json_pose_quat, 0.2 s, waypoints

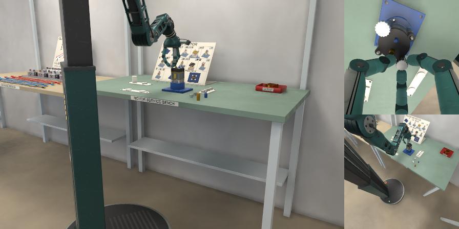R 426 335 1004, 0 0 -100, -91 -41 0, 22, tips 0 -20 152, 17 10 152, -16 9 152. Base. Camera -227 -1204 1166, 38 89 -26, 92 -39 0
{"arm": {"position": [0.426, 0.335, 1.004], "rotation": [0.001, -0.841, 0.542, 0.001], "gripper": 0.022, "thumb": [0.000, -0.020, 0.152], "index": [0.017, 0.010, 0.152], "middle": [-0.016, 0.009, 0.152]}, "base": [0.000, 0.000, 0.000]}

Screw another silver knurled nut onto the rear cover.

{"arm": {"position": [0.427, 0.334, 1.002], "rotation": [0.002, -0.848, 0.530, -0.001], "gripper": 0.019, "thumb": [0.000, -0.018, 0.151], "index": [0.014, 0.008, 0.151], "middle": [-0.013, 0.008, 0.151]}}
